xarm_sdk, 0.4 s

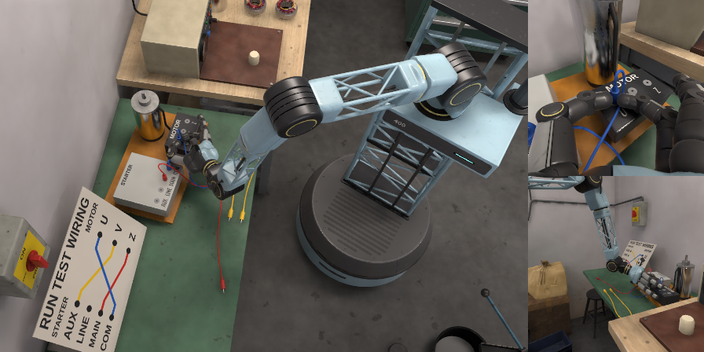R 457 -656 90, -31 -89 -34, -95 32 1, 6, tips 0 -17 159, 30 96 176, 0 12 161, -30 97 176. Base. Camera 1131 -17 1690, -40 -19 -90, -53 84 6
arm.set_servo_cartesian([456.8, -655.9, 90.0, 179.0, -69.9, -107.9])
arm.set_gripper_position(32)
arm.move_thumb(0.0, -17.3, 158.8)
arm.move_index(30.3, 95.8, 175.8)
arm.move_middle(0.0, 11.7, 160.8)
arm.move_ring(-30.3, 96.6, 175.6)
base.move(0.0, 0.0, 0.0)

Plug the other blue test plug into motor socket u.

arm.set_servo_cartesian([456.5, -656.1, 88.6, 178.2, -69.7, -107.1])
arm.set_gripper_position(143)
arm.move_thumb(0.0, -25.4, 158.4)
arm.move_index(30.3, 124.0, 158.0)
arm.move_middle(0.0, 24.3, 159.9)
arm.move_ring(-30.3, 124.2, 156.7)
base.move(0.2, 0.0, 0.0)
